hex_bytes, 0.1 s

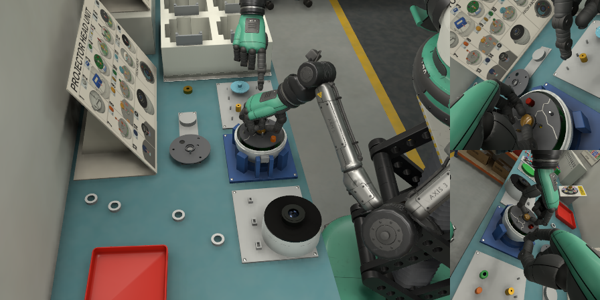R 79 743 1022, 0 100 -5, -7 -5 -100, 0, tips 33 78 95, 29 110 122, 5 40 64, -10 37 59, -22 38 54. L 85 784 847, -1 100 -1, 96 1 -28, 6, tips 18 -31 107, 18 -61 108, 6 -43 67, -10 -40 60, -21 -40 54. Base. Camera 1672, 0 71 71, 100 0 0

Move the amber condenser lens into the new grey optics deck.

800800800800800800FFF8008008008008008008008008008008008008008008007E57A67AC800800800FFF8008008008008008008008007F48008008007F27FD7EE800800800
